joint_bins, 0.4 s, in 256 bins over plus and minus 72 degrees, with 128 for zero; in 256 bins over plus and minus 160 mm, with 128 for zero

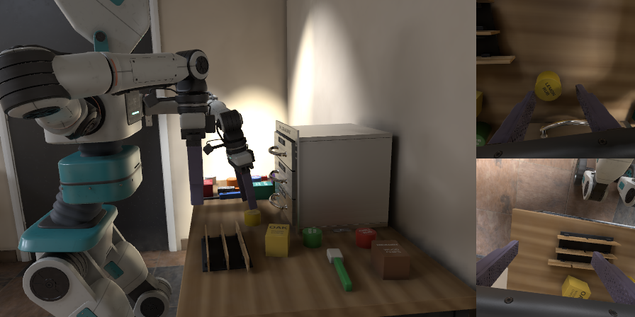R joints 140 77 -125 127 -73 95 -132, 329 -331 208, 0 0 -100, 0 100 0, 128. L joints 87 5 -96 86 -104 85 92, 476 -27 72, 19 6 -98, -17 99 2, 71. Torso joints 292. Base. Camera 354 -1058 417, 9 98 -20, 99 -10 -4

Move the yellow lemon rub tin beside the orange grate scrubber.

128 128 128 128 128 128 128 255 127 124 128 122 127 128 133 141 129 128 128 128
